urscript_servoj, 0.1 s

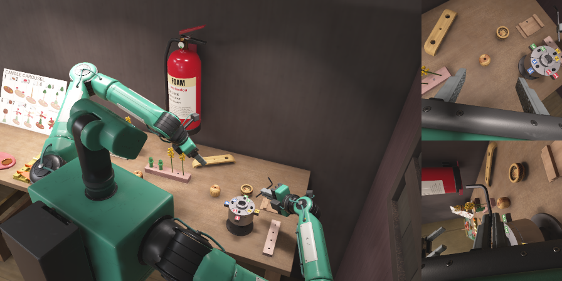R joints 32 58 -35 105 -64 48 24, 600 -228 159, 33 87 -36, 4 -39 -92, 4. L joints 116 33 -104 126 -106 64 71, 521 32 269, 51 -25 -82, -48 -87 -3, 80. Torso joints 658. Base. Camera -334 -578 1085, 68 44 -58, 56 -83 3
servoj([0.5672, 1.0054, -0.6031, 1.8284, -1.1218, 0.8378, 0.4181]) # right
rq_move(246) # right
servoj([2.0204, 0.5684, -1.8216, 2.2014, -1.8568, 1.1219, 1.2378]) # left
rq_move(69) # left
set_torso([0.658])
set_base([0.000, 0.000, 0.0000])

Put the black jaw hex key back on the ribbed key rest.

servoj([0.7114, 1.0207, -0.7700, 1.8359, -1.3929, 0.7797, 0.8957]) # right
rq_move(255) # right
servoj([2.0203, 0.5669, -1.8219, 2.2006, -1.8557, 1.1228, 1.2382]) # left
set_base([0.000, 0.000, 0.0001])
